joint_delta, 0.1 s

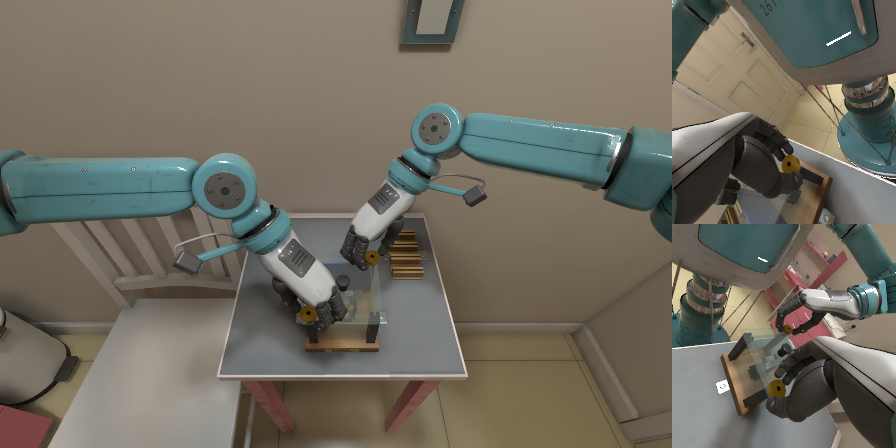R joints 95 28 -97 82 123 -67 -75, 472 -62 133, 0 0 -100, -50 87 0, 28, tips 14 25 124, 24 68 125, 6 67 125. L joints 94 34 -98 111 110 -56 -52, 368 40 132, 0 0 -100, 47 88 1, 27, tips 16 -25 124, 24 -67 125, 6 -68 125. Torso joints 265. Base. Head 0 48. Camera 164 0 556, 67 0 -74, 0 -100 0

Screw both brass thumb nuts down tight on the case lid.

R497389504347520297232501t499499500i500500500m500501500 L530553452608304627854501t500500500i500499500m500499500 E501500
